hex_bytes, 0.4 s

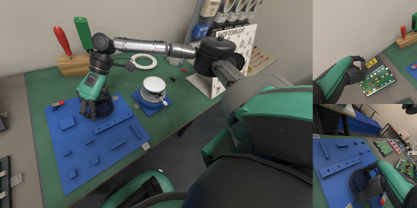R -160 378 252, 0 100 0, -40 0 -91, 83, tips 15 -5 125, 23 95 127, 6 92 125, -10 40 61, -21 40 55. L -472 81 112, 0 100 0, 59 0 -81, 0, tips 33 -78 95, 28 -109 121, 5 -40 64, -10 -38 59, -22 -37 55. Base. Head -37 41. Camera 1183, 12 79 61, 99 -15 0

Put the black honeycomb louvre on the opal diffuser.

8097FB76580080080049B80080080080080080080080080080280C7E17F480A7D7800800800800800800FFF800800800800800800800800800800800800800800800800800800800800
